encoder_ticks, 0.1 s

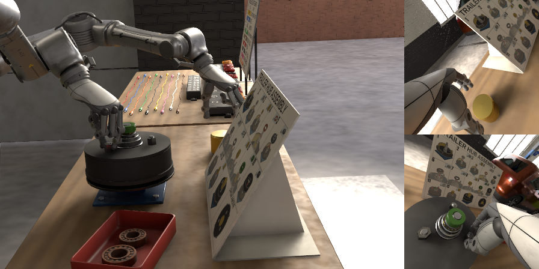R joints 121 44 -101 127 85 -84 138, 558 -39 139, -1 2 -100, 84 -54 -1, 5, tips 16 35 134, 17 66 135, 8 48 68, -11 46 60. L joints 94 58 -92 75 103 -45 7, 817 276 102, -1 0 -100, -88 48 1, 88, tips 10 1 134, 26 -103 135, 7 -103 136, -11 -43 71. Torso joints 544. Base. Camera 790 -1102 487, -2 95 -30, 100 1 -4
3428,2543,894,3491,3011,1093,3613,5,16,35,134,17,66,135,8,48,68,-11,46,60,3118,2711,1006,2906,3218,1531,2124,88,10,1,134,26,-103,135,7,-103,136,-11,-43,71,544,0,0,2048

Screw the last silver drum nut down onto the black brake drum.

3452,2452,894,3365,3216,986,3835,0,18,54,128,20,51,129,7,49,68,-11,47,60,3118,2711,1006,2905,3219,1530,2124,88,10,1,134,26,-104,135,7,-104,136,-11,-43,71,544,0,0,2048
